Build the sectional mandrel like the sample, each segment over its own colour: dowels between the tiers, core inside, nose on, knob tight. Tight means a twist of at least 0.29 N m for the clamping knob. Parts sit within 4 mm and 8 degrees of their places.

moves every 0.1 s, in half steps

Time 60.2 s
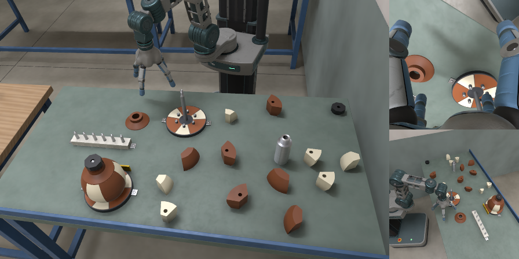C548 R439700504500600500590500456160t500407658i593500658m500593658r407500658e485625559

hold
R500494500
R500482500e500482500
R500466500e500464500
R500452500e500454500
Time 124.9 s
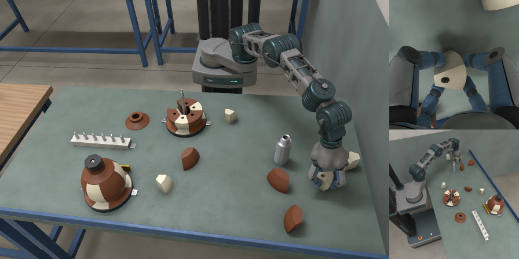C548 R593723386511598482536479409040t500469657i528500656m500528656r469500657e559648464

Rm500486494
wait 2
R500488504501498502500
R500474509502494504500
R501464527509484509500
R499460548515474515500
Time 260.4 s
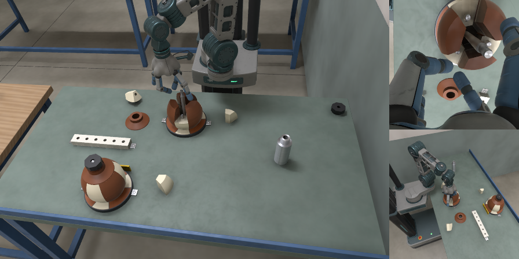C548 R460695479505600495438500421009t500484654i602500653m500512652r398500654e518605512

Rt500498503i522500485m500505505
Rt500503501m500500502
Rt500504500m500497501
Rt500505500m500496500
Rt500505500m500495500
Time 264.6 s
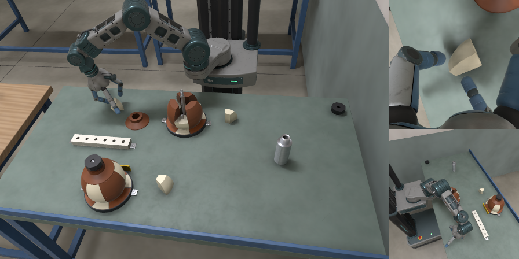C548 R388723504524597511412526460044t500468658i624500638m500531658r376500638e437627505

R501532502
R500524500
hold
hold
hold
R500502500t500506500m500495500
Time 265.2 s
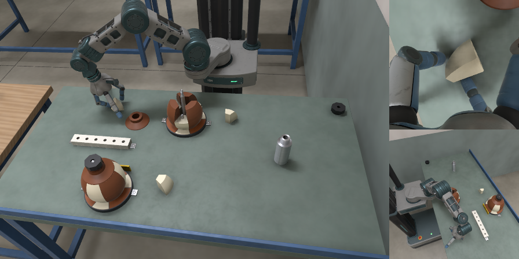C548 R388728504523597511412525460043t500468658i624500638m500531657r376500638e435629505

Rt500503500m500499500
Rt500502499i499500501m500498499r501500501
Rt500501499i498500502m500498499r502500502
Ri497500502r503500502
Ri498500502m500498500r502500502
Rt500503501i502500498m500498501r498500498
Rm500498501
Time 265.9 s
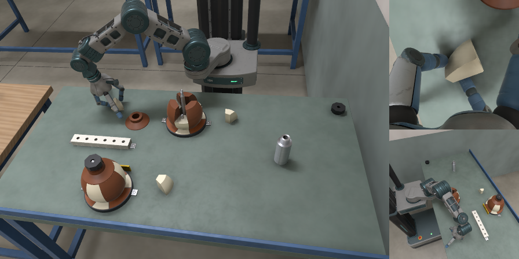C548 R388729504523597511412526460033t500474657i623500639m500526657r377500639e435629505

Rt500504501m500497501
Rt500501500m500499500
Rt500501499i499500501m500498499r501500501
Ri498500502r502500502
Ri497500502
Ri498500502r502500502
Ri498500502
Ri497500503
Ri498500502r501500501
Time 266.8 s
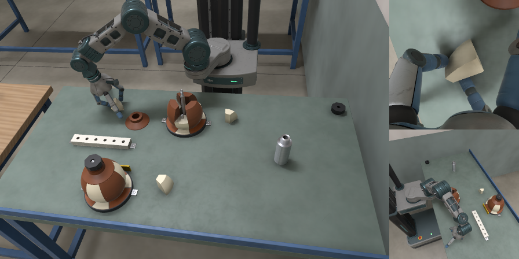C548 R388729504523597511412526460032t500474657i620500642m500525657r379500641e435629505

R500498500i500500499
R501492497503504496500
R500488496502508492500
R499486494504510491500
R501484493502510492500t500502499
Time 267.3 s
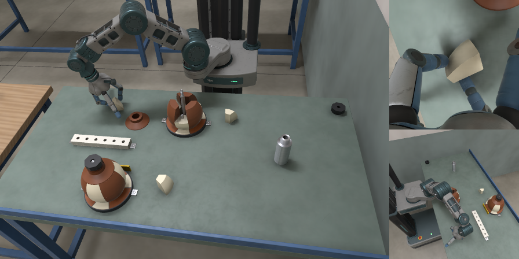C548 R388726503528595512412530464032t500475657i620500641m500526657r380500641e433631505

R501484490502512492500
R500484491503512494500
R500486491502512495500t500501500
R501486490502514495500
R501488490500514496500
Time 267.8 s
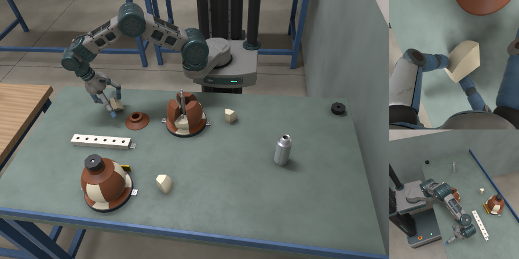C548 R389722500535593510410536476031t500475657i620500641m500526657r380500641e431632505

R499492489500514496500e500518500
R501492488501514497500
R502494487499514498500t500501500
R502494487499514498500
R501496490500514500500
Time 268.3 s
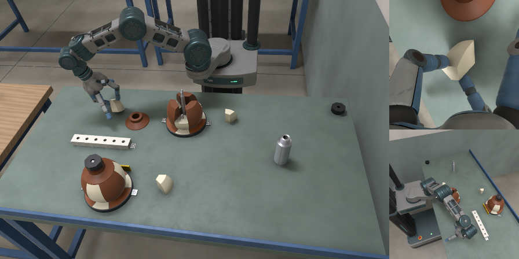C548 R389720497538592506408538488030t500476657i621500641m500525657r380500641e432636505

R502496487501514502500
R503498489499514503500
R503498489497514504500
R503498489497514504500m500499500
R502498487499514503500
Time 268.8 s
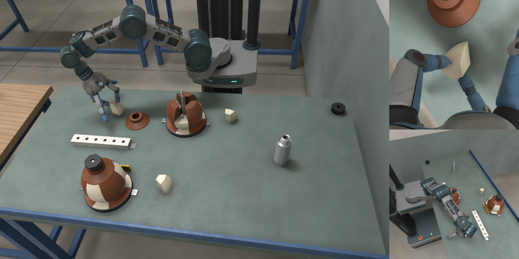C548 R390719493535593501407535499029t500476657i621500641m500524657r380500641e433635507

R504500486500514504500t500501500m500499500
R502502487499512507500
R506502490498510505500t500503500i504500497m500497501r496500497
Rt500501500m500499500
Ri501500499r498500499
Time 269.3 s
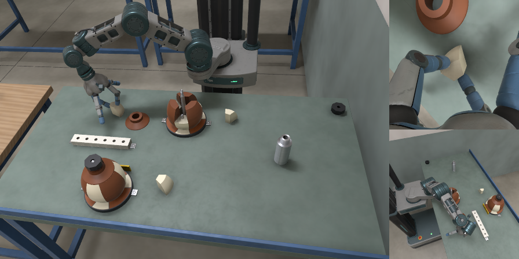C548 R390720491532595497406532509026t500478657i623500639m500523657r377500640e435633507

R500500500r501500501
Rr501500501
hold
Rt500497500m500503500
Rt500495500m500505500
Rt500494500i501500499m500506500r499500499
Ri502500499m500503500
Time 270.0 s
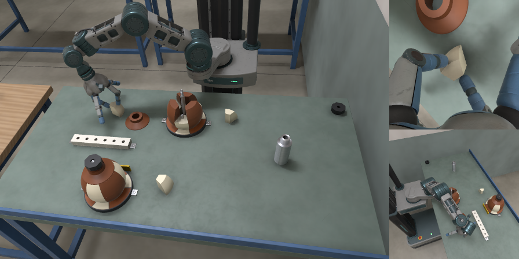C548 R390720491532595497406532508035t500473657i622500640m500527657r378500640e435633507

Rr498500498
Ri501500499
hold
hold
R500498500500500504500
R502494499501500511500
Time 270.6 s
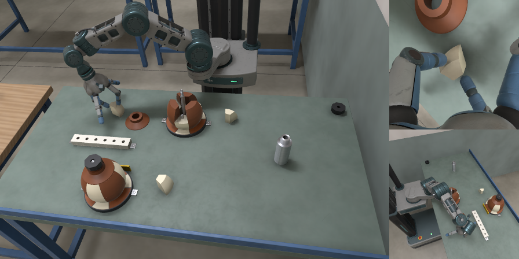C548 R390720491530595497405530509038t500471657i624500638m500528657r376500638e435632507

R504490498501500515500
R504488498502500520500
R501488502503500523500
R503486501503500523500
R503486501503500523500
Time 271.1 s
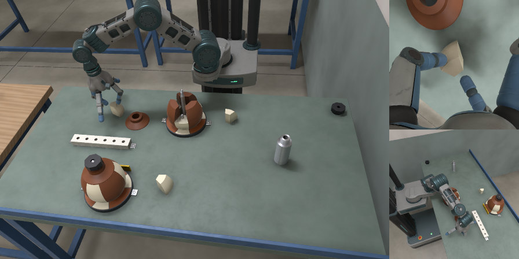C548 R390716491511599499401512509038t500471657i624500638m500528657r376500638e448626503

R503488501502500521500
R502492499502500517500
R502494499502500512500
hold
hold
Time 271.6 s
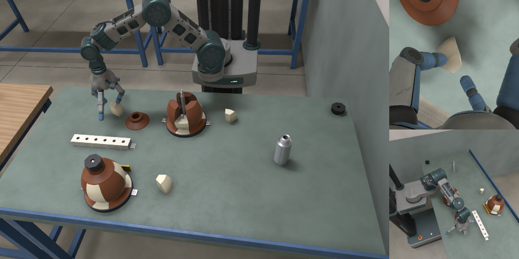C548 R390715491500600500400500509038t500471657i624500638m500528657r376500638e456622502

R500500500
hold
hold
hold
R500496500500494500500
R502492499500486500500
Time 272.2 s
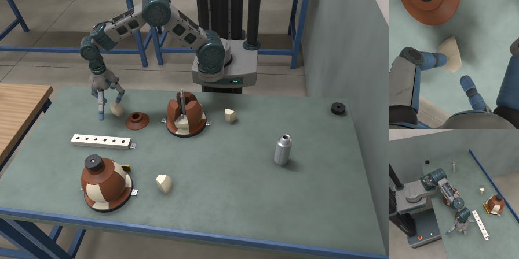C548 R390714491500600500400500506038t500471657i624500638m500528657r376500638e456622502

R502492499502476499500
R502494499503466501500
R502494499503454501500
R504492498503446501500
R504494500503442501500
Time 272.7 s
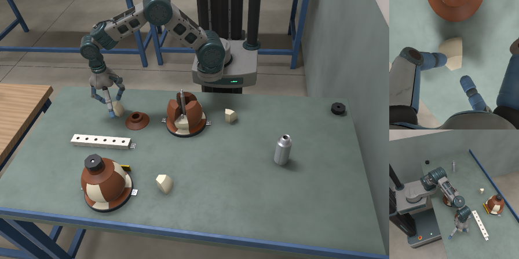C548 R391712490499600502406500467038t500471657i624500638m500528657r376500638e457621501

R504496500503440501500t500495500m500506500
R506498499503438501500
R505498497503438501500
R506500499503440501500
R504500500502440504500
